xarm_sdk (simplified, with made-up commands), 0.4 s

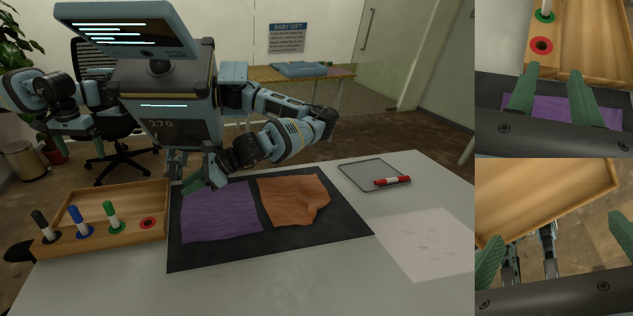R 381 -205 960, 0 -1 -100, -1 -100 1, 110. L 470 141 914, 16 -83 -53, -98 -20 2, 31. Base. Camera 976 331 1351, -83 -7 -55, -8 100 -2
right.set_servo_cartesian([380.8, -205.0, 959.8, 179.4, -0.2, -0.5])
right.set_gripper_position(850)
left.set_servo_cartesian([470.0, 141.1, 914.0, 178.1, -58.0, -77.1])
left.set_gripper_position(243)
base.move(0.0, 0.0, 0.0)

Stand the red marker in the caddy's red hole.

right.set_servo_cartesian([380.7, -205.0, 959.9, 179.3, -0.2, -0.5])
left.set_servo_cartesian([433.7, 240.1, 911.7, 178.2, -47.2, -76.9])
base.move(-0.1, 0.1, 0.0)
